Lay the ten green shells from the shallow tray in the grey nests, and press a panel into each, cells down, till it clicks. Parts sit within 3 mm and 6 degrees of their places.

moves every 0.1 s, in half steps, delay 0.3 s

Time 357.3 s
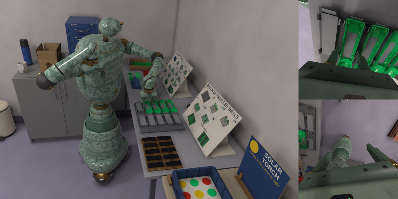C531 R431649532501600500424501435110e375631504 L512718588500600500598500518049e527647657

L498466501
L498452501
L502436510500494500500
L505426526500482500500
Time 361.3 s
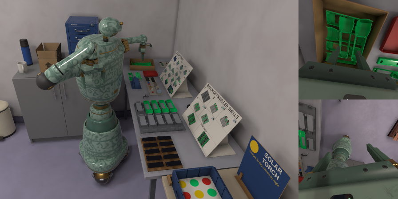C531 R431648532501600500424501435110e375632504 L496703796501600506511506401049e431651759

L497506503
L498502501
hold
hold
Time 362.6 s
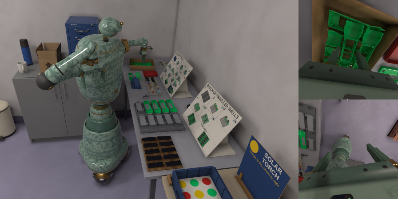C531 R431649532501600500424501435110e375632504 L499713800501600499518499402049e438655760

L500510500
hold
hold
hold
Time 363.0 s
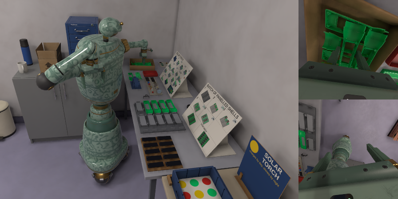C531 R431649532501600500424501435110e375632504 L500717800501600499518499402049e439658760

L498500501500500500488
hold
L500500500500500500493
L500500500
L500496500
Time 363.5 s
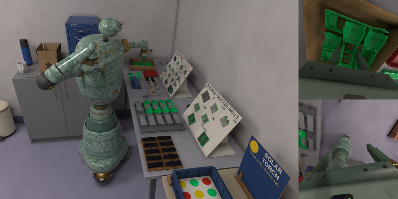C531 R431649532501600500424501435110e375632504 L500717800501600499518499402041e439659759

L500492500
L500480500
L500464500
L500446496
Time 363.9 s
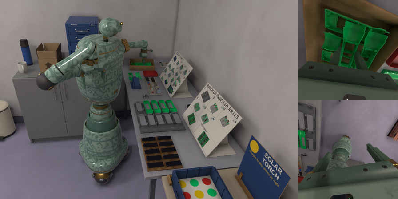C531 R431649532501600500424501435110e375632504 L500717800501600499518499402041e439658760

L502428490500502500500e492464508
L515428463500510500500e492466506
L534450421500518500500e490474502
L546474387500524500500e497478503
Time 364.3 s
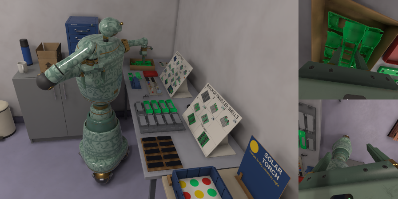C531 R431649532501600500424501435110e375632504 L500710800501600499518499402041e438654760

L550492372498528501500e506486504
L548498371498528501500e518492506
L545500370498528501500e527490508
L542500367498528501500e539490510
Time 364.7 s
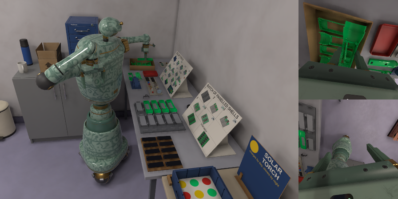C531 R431649532501600500424501435110e375632504 L505699786502600500507500400041e436648761

L538502364498528501500e548490510
L534500364499528498500e556490509
L527500363499528498500e566490507
L522500363498528501500e581486507
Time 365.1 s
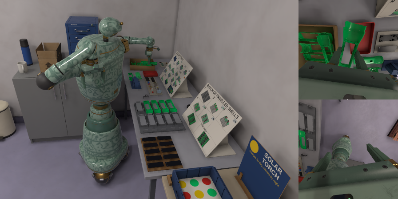C531 R431649532501600500424501435110e375632504 L514699759501600500487500401041e442646763

L520500361498528501500e596482501
L516500363498528501500e608480494
L511500361498528501500e619482483
L508498360497528499500e628480470
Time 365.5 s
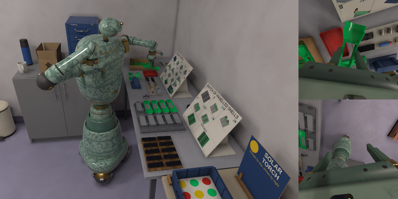C531 R431649532501600500424501435110e375632504 L520699731501600501467501406041e456643764

L503500358499528498500
L497500360500530500500
L493498360498530501500
L489498359498528501500e632476401
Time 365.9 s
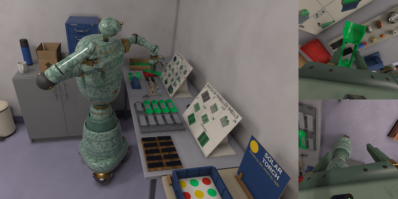C531 R431649532501600500424501435110e375632504 L522699702501600500449501414041e480639761

L485498361498528501500e622474383
L480498361497528499500e608476370
L479500361497528499500e591482360
L474498361498528501500
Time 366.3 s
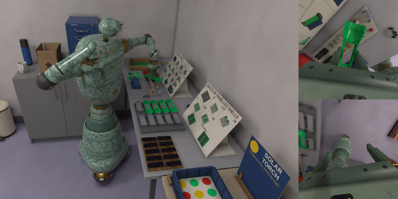C531 R431649532501600500424501435110e375632504 L521699674500600501433501426041e509634744

L470498363498528501500
L467500364498528501500
L464500363498528501500
L461498367498528501500
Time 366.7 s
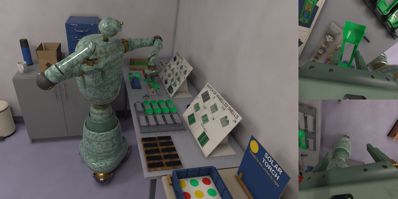C531 R431649532501600500424500435110e375631504 L516699646500600502419501441041e529630715

L457498366498528501500
L456500369497528499500
L454502370497528499500e472520371
L458514385497524499500
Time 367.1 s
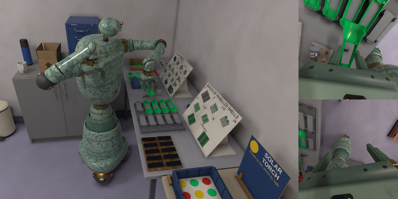C531 R431649532501600500424500435110e375631504 L509700618500600502409501458041e534629684

L468536414498518501500
L482544447497510499500
L494542476497506499500
L500528494497502499500
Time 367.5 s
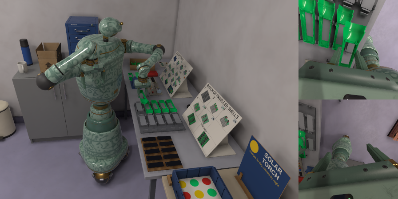C531 R431649532501600500424501435110e375632504 L499701593500600502403500476041e528633657

L502516499
hold
hold
hold
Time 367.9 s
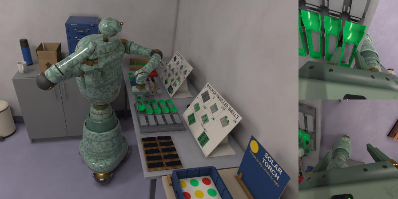C531 R431649532501600500424501435110e375632504 L497709586500600501402500481041e525640650

hold
L499508503
L497516503500498500500
L499522503
L500522500
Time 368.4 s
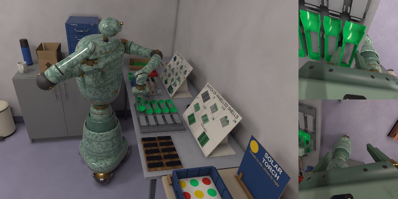C531 R431649532501600500424501435110e375632504 L497710586500600501402500481041e525640650

L498522501
L498520501
L500516500
L500510500
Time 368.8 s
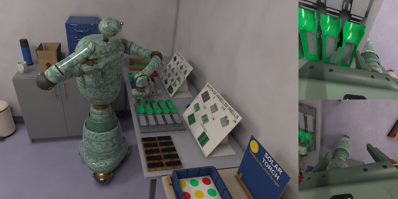C531 R431649532501600500424501435110e375632504 L497715586500600501402500480041e525643650

L501504502
L501502502
hold
hold
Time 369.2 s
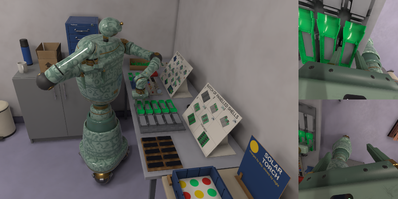C531 R431649532501600500424501435110e375632504 L497718586500600501402500480041e524645650

hold
L498498501500500500510
L498498501500500500508
hold
L500500500
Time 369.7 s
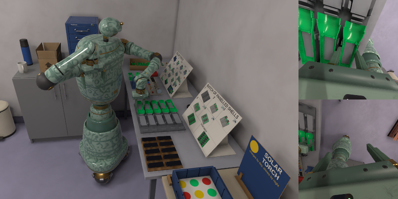C531 R431649532501600500424501435110e375632504 L497718586500600501402500480041e525645650

L500494500
L500482500
L500464500
L500448500
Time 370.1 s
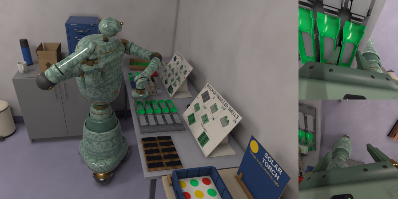C531 R431649532501600500424501435110e375632504 L497718586500600501402500480049e525645650

L503436512500498500500
L511428532500494500500
L525440565499486498500
L541464602499476498500e535468603
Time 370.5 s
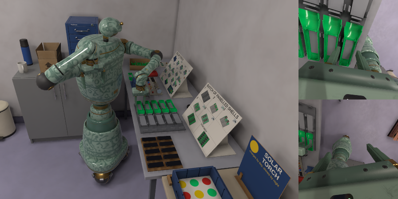C531 R431649532501600500424501435110e375632504 L497710586500600501402500480049e525641650

L551486626500470500500
L553498636498468501500
L549502638498470501500
L546500639500470500500
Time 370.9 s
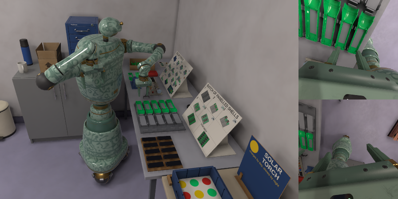C531 R431649532501600500424501435110e375632504 L503699601501600500405501468049e530631663

L540500642500468500500
L536500641500468500500
L530502644501468502500
L526502645501470502500
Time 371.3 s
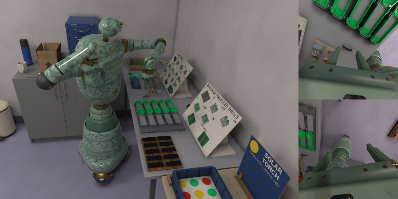C531 R431649532501600500424501435110e375631504 L514699629501600498414500448049e533629695

L520502646500470500500
L515500648500468500500
L508500648500468500500
L502502649501468502500
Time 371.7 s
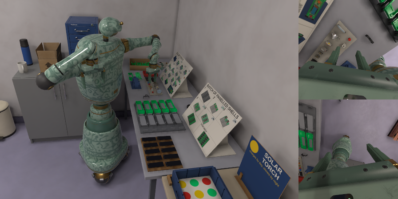C531 R431649532501600500424501435110e375631504 L520699658501600496428498431049e522631728

L495502648501468502500
L489500648501468502500e342530562
L482500647500470500500e345530539
L476502645500470500500e350524524
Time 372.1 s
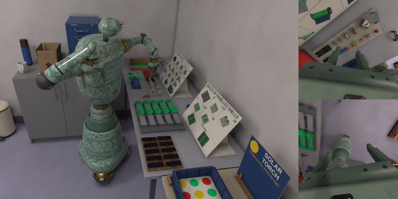C531 R431649532501600500424501435110e375631504 L522699688502600495445497416049e495636754

L469502643499468503500e362520508
L461500644499468503500e372518495
L456500642499468503500e386518487
L450500638501468502500e403510482
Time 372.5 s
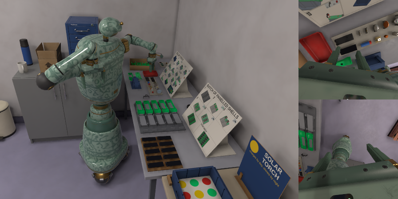C531 R431648532501600500424501435110e375632504 L519699718503600494465495407049e463642764

L443500637499470503500e415504479
L435502634499470503500e430508478
L431502631499468503500e443508478
L428502628499468503500e453504481
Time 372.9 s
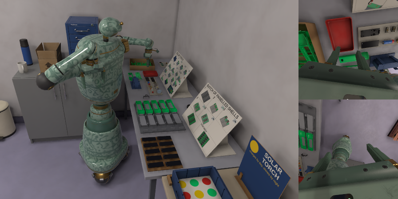C531 R431648532501600500424501435110e375632504 L510699746503600492487493401049e439646762

L432510616499472503500e465506484
L444522593501478502500e480514489
L461532562502484504500e492522492
L478536535
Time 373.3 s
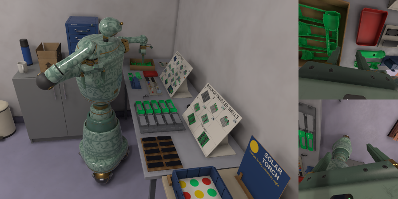C531 R431649532501600500424501435110e375632504 L496699773504599491508490401049e426647758

L491528515503496501500
L496516506
hold
L498502501
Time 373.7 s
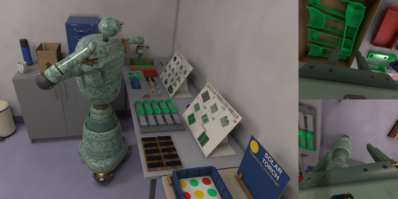C531 R431649532501600500424501435110e375632504 L490706784503600491517490402049e424651756

hold
hold
hold
L509506501
L518512501501500502500
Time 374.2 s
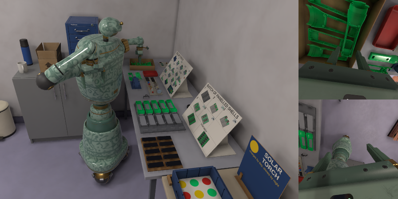C531 R431649532501600500424501435110e375632504 L490707784503600492518491402049e423652756

L523522503
L523530503503500501500
L515532500e514528498
L506528498
L499520498
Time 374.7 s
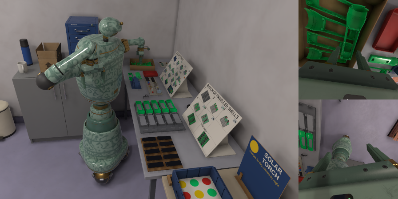C531 R431649532501600500424501435110e375632504 L493710784502600492518492402049e426653757

L499514498
L500508500
L500504500
hold
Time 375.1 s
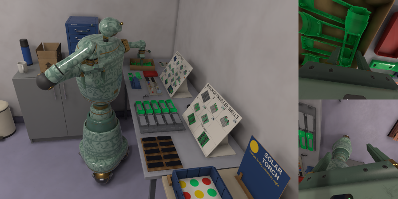C531 R431649532501600500424501435110e375632504 L495716784502600493518492402049e428658756

hold
hold
L500500500500500500488
hold
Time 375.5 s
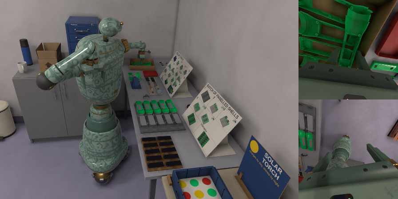C531 R431649532501600500424501435110e375632504 L495717784502600493518493402049e428658756

hold
L500500500500500500493
L500496500
L498490501
L499478503500500500504
L499464503
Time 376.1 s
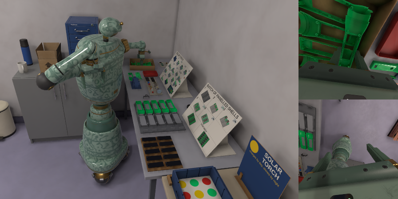C531 R431649532501600500424501435110e375632504 L495717784502600493518493402041e428658756

L501446497500502500500e497468508
L503426488500504500500e494460507
L517430458500510500500
L535454414502520499500
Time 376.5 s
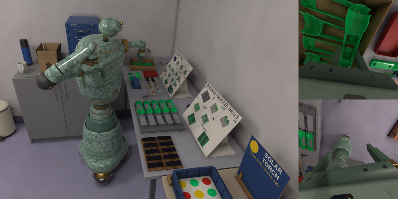C531 R431649532501600500424501435110e375632504 L495713785502600493518493402041e428655757

L549480379502526499500e515482509
L551494368502528499500e529492512
L553500367499528498500e546496516
L552500365499530498500e558492519
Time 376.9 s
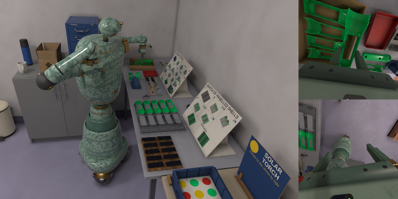C531 R431649532501600500424501435110e375632504 L498700775502600494511494401041e427647758

L554500365499530498500e580490520
L554500365500530500500e600488521
L552500365500528500500e615488515
L552500365499528498500e630484506
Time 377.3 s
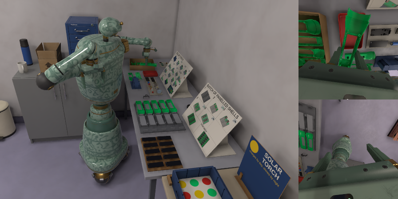C531 R431649532501600500424501435110e375632504 L508699748502600495490496401041e436645762

L553500363499528498500e643482494
L554498365499530498500e653476477
L551500363499530498500
L553498363499528498500
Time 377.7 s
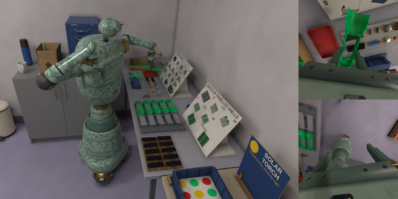C531 R431649532501600500424501435110e375632504 L519700721501600496470497405041e459642764

L553498363501528497500
L554498365501530497500
L552498365499530498500e624476392
L552498365499528498500
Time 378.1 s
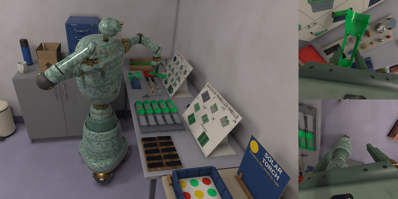C531 R431649532501600500424501435110e375632504 L529699693500600497451497413041e492637756

L554498365499528498500
L552498365499528498500
L552498365499528498500
L552498365499530498500
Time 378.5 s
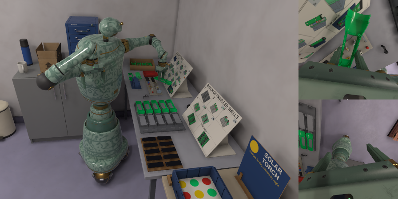C531 R431649532501600500424501435110e375632504 L540699665500600498434499425041e518632734

L552498365499530498500
L552498365499528498500
L552498365499528498500
L554498365500528496500
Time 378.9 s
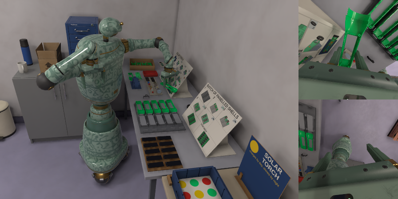C531 R431649532501600500424501435110e376632504 L550699638499600499420499440041e531632707

L548504376500526496500
L540514399498522496500
L528524432498516496500
L515528463
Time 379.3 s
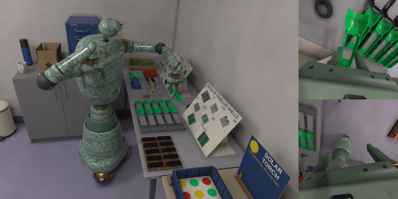C531 R431649532501600500424501435110e376632504 L560699610499600500410499457041e534635676

L507524486499504498500
L505514496
hold
hold
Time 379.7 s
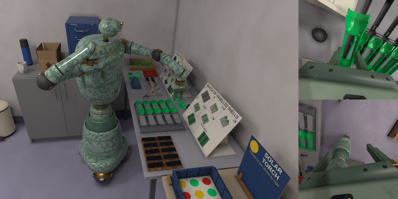C531 R431649532501600500424501435110e376632504 L566704594499600500405499468041e527641655

hold
hold
hold
B502498497
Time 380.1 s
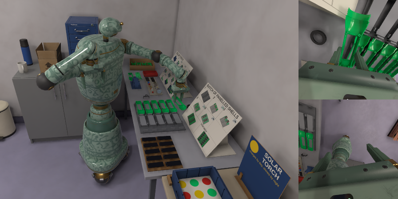C531 R431649532501600500424501435110e375632504 L566706593500600500405500468041e527642653

B507493489
B512487479
L500502496502500499500 B517481470
B519479467
B518480468
